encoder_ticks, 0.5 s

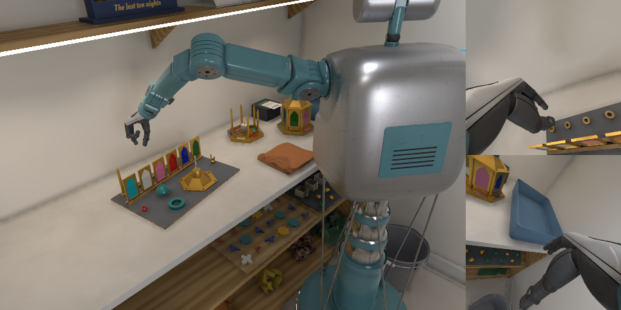R joints 10 25 -5 139 19 -101 23, 399 -253 142, 0 0 -100, 100 0 0, 96, tips 15 -12 123, 21 106 124, 4 106 125. L joints 38 118 -78 85 78 -26 66, 215 794 196, 3 5 -100, -34 -94 -5, 10, tips 15 -29 125, 15 -64 126, 7 -43 74. Torso joints 348. Base. Camera -878 512 733, 87 -4 -50, -8 -100 -6
2161,2337,1988,3628,2259,893,2306,96,15,-12,123,21,106,124,4,106,125,2482,3395,1166,3019,2931,1754,2800,10,15,-29,125,15,-64,126,7,-43,74,348,0,0,2048

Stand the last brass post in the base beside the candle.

2161,2337,1987,3627,2258,894,2306,96,15,-12,123,21,106,124,4,106,125,2500,3275,1097,2736,3102,1719,2704,9,15,-29,125,15,-63,126,7,-43,74,348,0,0,2048
